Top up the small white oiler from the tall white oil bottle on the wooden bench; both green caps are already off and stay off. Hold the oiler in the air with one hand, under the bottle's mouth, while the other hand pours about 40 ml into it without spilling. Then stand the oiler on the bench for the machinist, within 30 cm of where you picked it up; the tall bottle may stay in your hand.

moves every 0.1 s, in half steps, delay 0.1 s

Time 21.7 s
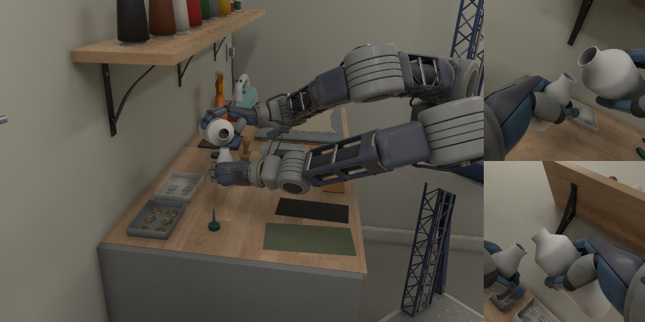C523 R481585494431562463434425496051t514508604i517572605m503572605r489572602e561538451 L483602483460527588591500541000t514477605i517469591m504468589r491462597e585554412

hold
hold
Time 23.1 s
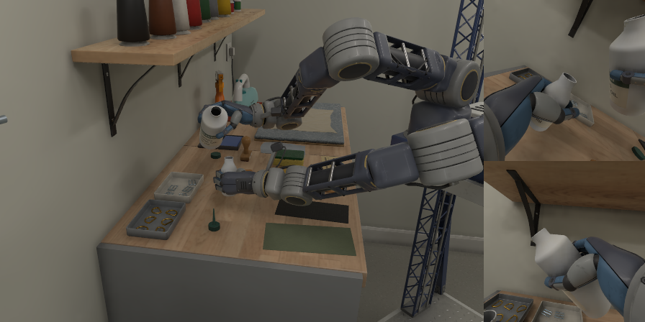C523 R478583505431542441430441540051t514508604i517572605m503572605r489572602e552530466 L485610491456518588589499545000t514477605i517469591m504468589r491462597e584564415

R496494525466506495500 L505520513507498502500
R496494525466506495500 L504520511505498502500
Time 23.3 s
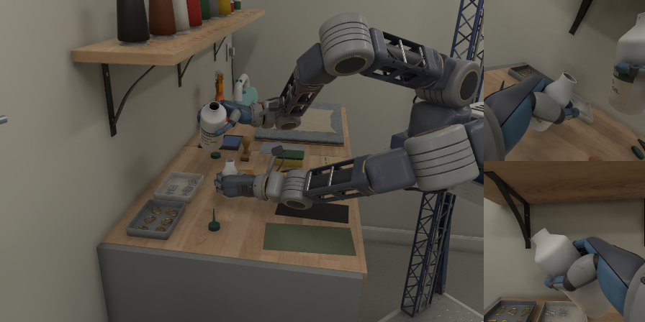C523 R477583507431536437429449549051t514508604i517572605m503572605r489572602e551528470 L485613492455516588589499545000t514477605i517469591m504468589r491462597e584567417

R496494525466506495500 L503522509504498501500
R496494525466506495500 L502520506
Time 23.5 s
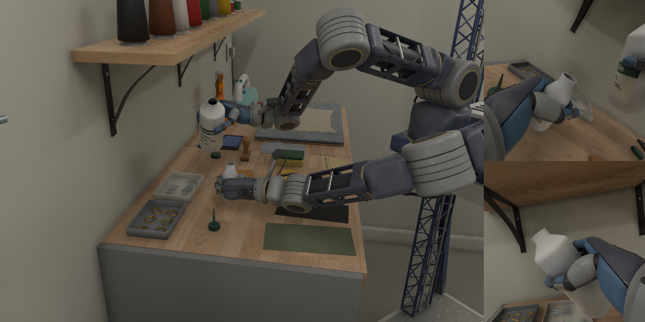C523 R476582510430529435430458557051t514508604i517572605m503572605r489572602e550526474 L486615493455514588589498546000t514477605i517469591m504468589r491462597e584570418

R496494525466506495500 L501516504
R496496525466506495500e494488525 L503512501
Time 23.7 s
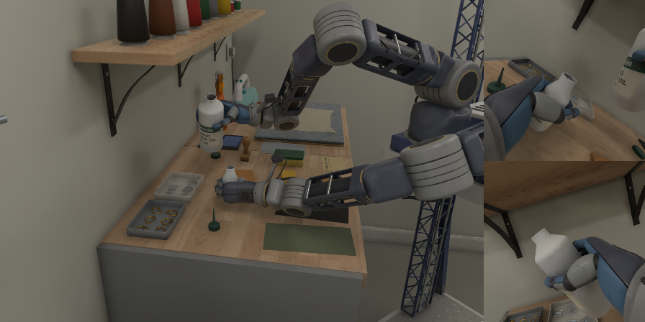C523 R475581513429521433430468564051t514508604i517572605m503572605r489572602e549524478 L485617494454513588589498546000t514477605i517469591m504468589r491462597e584573419

R496496525466506493500e495490527 L503508501
R498498524466506493500e495488529 L502508499
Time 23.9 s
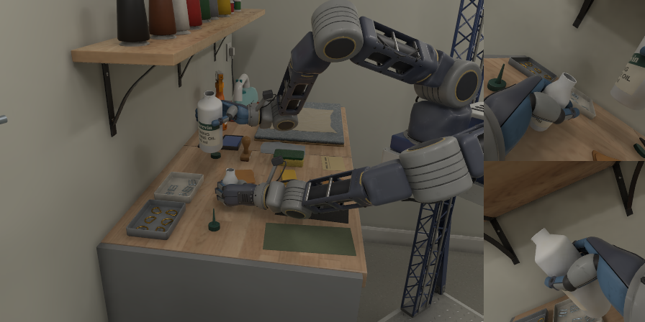C523 R475581515428514432431478569051t514508604i517572605m503572605r489572602e548522481 L485619494454513588589498546000t514477605i517469591m504468589r491462597e584574420

R497500522466506495500 L503510501
R498502518473506496500 L503508501
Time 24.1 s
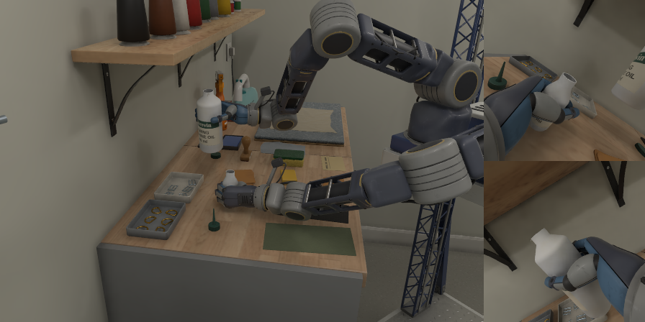C523 R474581518426507433432490573051t514508604i517572605m503572605r489572602e547521484 L485620494454513588589498546000t514477605i517469591m504468589r491462597e584575420

R500502513482504498500 L503506501
R502500506491502499500
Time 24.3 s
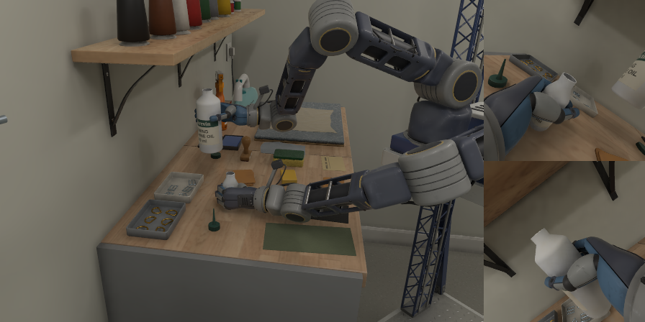C523 R473581520425501434434497575051t514508604i517572605m503572605r489572602e547520487 L485621494454513588589498546000t514477605i517469591m504468589r491462597e584576420

R501498502497500499500 L502500499
hold
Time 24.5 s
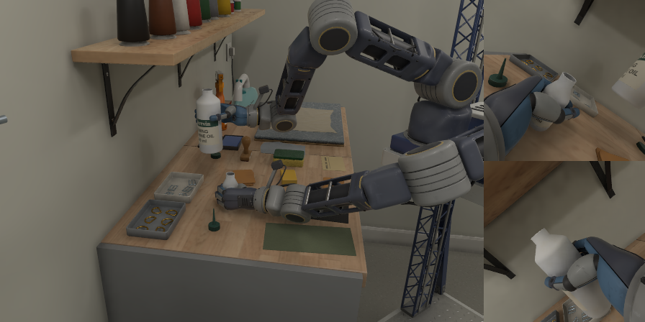C523 R473581520425500434434500575051t514508604i517572605m503572605r489572602e547520488 L485621494454513588589498546000t514477605i517469591m504468589r491462597e584576420

R502498499500500500500
Lt500499500i500503498
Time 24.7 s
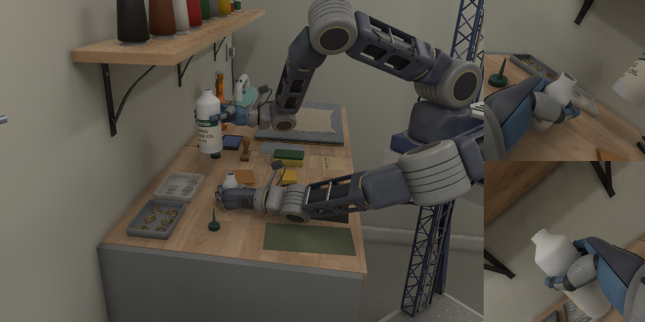C523 R473581520425500434434500575051t514508604i517572605m503572605r489572602e547519488 L485622494454514588589498546000t515477605i517469591m504468589r491462597e584576420

Lt500499500i500501499
L502500499501500502500t500501500i500499500m500499500r500499500
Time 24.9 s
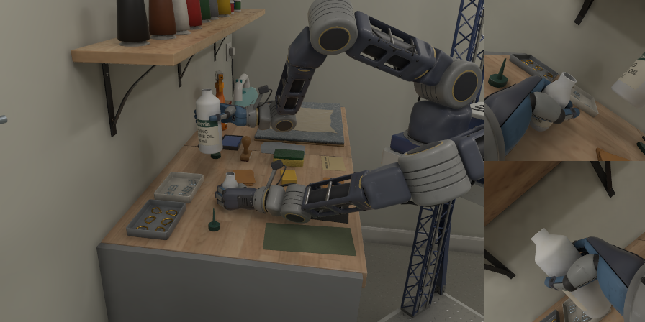C523 R473582520425500434434500575051t514508604i517572605m503572605r489572602e547519488 L485622494454514588589498546000t515478605i517469591m504468589r491462597e584576421

Lt500502500i500497501m500497501r500497500
Lt500505500i500496502m500495502r500494501
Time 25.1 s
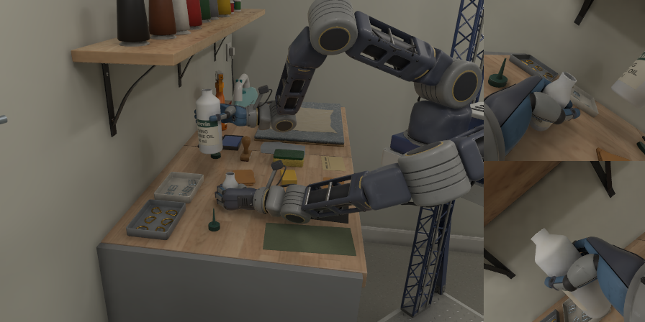C523 R473582520425500434434500575051t514508604i517572605m503572605r489572602e547519488 L485622494454513588589498546000t515479605i517467592m504468589r491461597e584576421

Lt499516499i501478510m500478511r499478504
R503496501 Lt499522498i500461513m500473513r499473506
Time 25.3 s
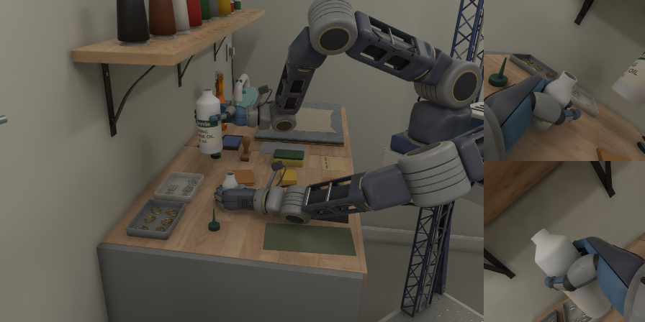C523 R473582520425500434434500575051t514508604i517572605m503572605r489572602e547519488 L485622494454513588589498546004t515481605i517465593m504464590r491457597e584577421

Lt498517498i501464510m500475511r499477504
Lt499506499i501478504m499478506r500482501
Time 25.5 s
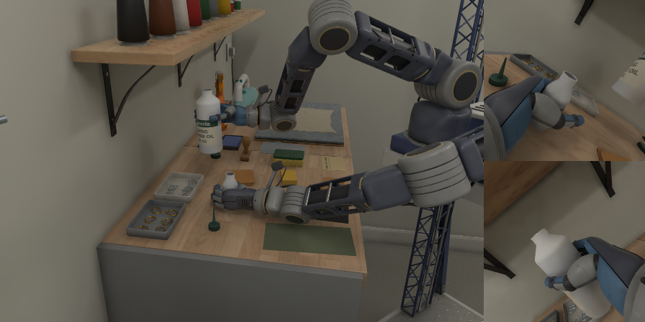C523 R473581520425500434434500575051t514508604i517572605m503572605r489572602e547519488 L485622494454513588589498546040t514495605i517440604m504445601r490439602e584577421

Lt501499500m499485503r500490500
Lm499489502
